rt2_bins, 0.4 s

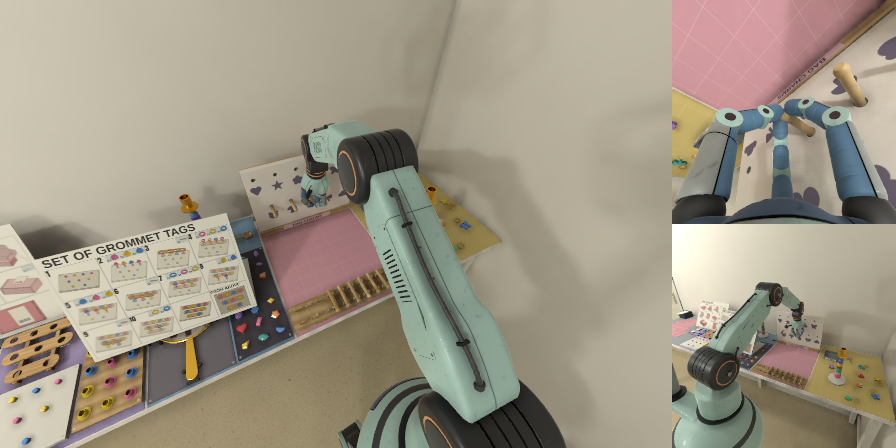R 686 -41 949, 19 1 -98, 93 30 18, 7, tips 0 -10 143, 13 2 144, -12 2 144. Base. Head -25 47. Camera 40 176 1562, 62 -29 -73, -42 -91 0

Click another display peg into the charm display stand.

0 135 128 129 128 128 128 254 128 129 128 129 127 128 127 128 128 128 128 128 128 128
